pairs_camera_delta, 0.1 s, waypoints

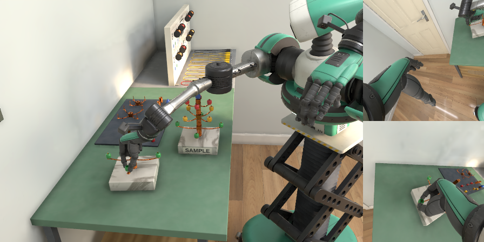R -168 140 1044, -13 94 32, -67 -32 67, 5, tips 15 32 124, 16 59 126, 6 45 63, -11 42 56, -22 42 51. L 311 -25 750, 6 88 47, 86 -29 43, 96, tips 15 12 123, 21 -106 124, 4 -106 125, -13 -107 122, -28 -104 102. Base. Camera 1537, -6 -88 -47

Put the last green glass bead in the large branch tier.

R: position x=+1 y=+4 z=+2 rotation rx=-0.4 ry=-0.4 rz=+0.0 grip=-5 thumb thumb_x=+1 thumb_y=+12 thumb_z=-4 index index_x=+2 index_y=-12 index_z=-4 middle middle_x=+0 middle_y=+0 middle_z=+0 ring ring_x=+0 ring_y=+0 ring_z=+0 little little_x=+1 little_y=-1 little_z=+0 | L: position x=+0 y=+0 z=+0 | base forward=+0 left=+1 turn_left=+0.1
